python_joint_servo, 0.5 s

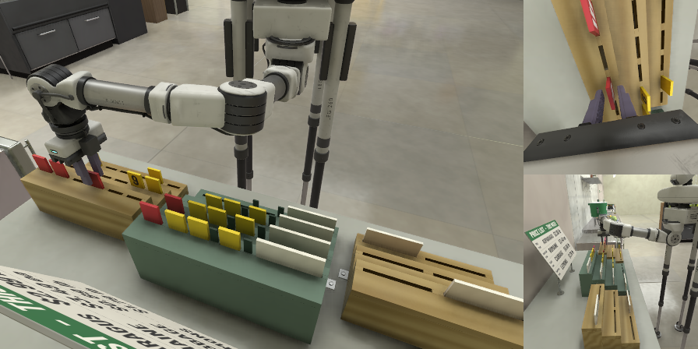R joints 11 101 87 86 80 93 10, 569 -461 149, 0 -1 -100, -95 31 0, 25. Torso joints 649. Base. Camera 1110 -39 623, -77 -3 -64, -5 100 1
arm.servo_j([0.184, 1.755, 1.526, 1.509, 1.390, 1.621, 0.183])
arm.gripper.move(0.025)
torso.move(0.649)
base.move(0.000, 0.000, 0.000)

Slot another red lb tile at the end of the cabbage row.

arm.gripper.move(0.000)
